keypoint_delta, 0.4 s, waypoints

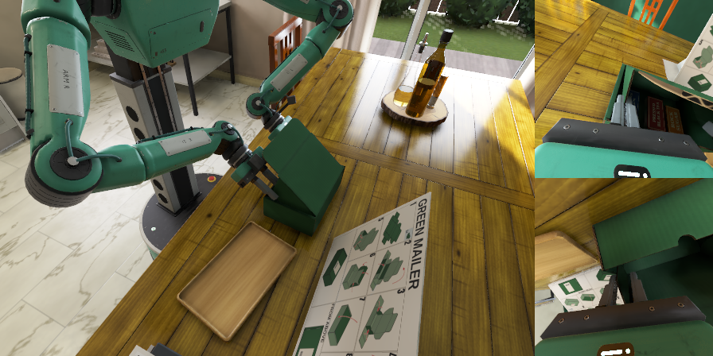R 33 585 538, 73 54 -43, 57 -13 81, 24. L 128 588 709, 74 53 -41, -40 -14 -91, 2. Base. Camera 688, 1 70 71, 100 -1 0

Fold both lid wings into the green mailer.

R494496500497500495504499507 L501500501500502503497501495 B500500500
